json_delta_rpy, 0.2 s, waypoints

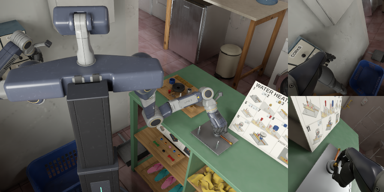R 93 -642 28, 0 0 -100, -87 -49 0, 2, tips 15 35 105, 18 59 108, 7 45 63, -10 42 57, -22 42 51. L 402 259 339, 0 0 -100, -100 0 0, 96, tips 15 12 123, 21 -106 124, 4 -106 125, -13 -107 122, -28 -102 104. Base. Camera -824 -51 1102, 76 -15 -64, -17 -98 2

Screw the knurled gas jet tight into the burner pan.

{"right": {"position": {"x": 1.3, "y": 0.9, "z": -0.4}, "rotation": {"roll": 0.5, "pitch": -0.1, "yaw": -10.5}, "grip": 0.00, "thumb": {"thumb_x": 4.8, "thumb_y": 14.4, "thumb_z": -8.1}, "index": {"index_x": 3.7, "index_y": -16.5, "index_z": -10.3}, "middle": {"middle_x": 0.0, "middle_y": 0.0, "middle_z": -0.1}, "ring": {"ring_x": 0.0, "ring_y": 0.9, "ring_z": -0.9}, "little": {"little_x": 0.3, "little_y": 0.1, "little_z": -0.2}}, "left": {"position": {"x": 0.3, "y": 0.1, "z": -0.1}, "thumb": {"thumb_x": 0.0, "thumb_y": -0.1, "thumb_z": 0.0}, "little": {"little_x": -0.5, "little_y": -2.9, "little_z": -1.6}}, "base": {"forward": -0.1, "left": 0.0, "turn_left": 0.0}}
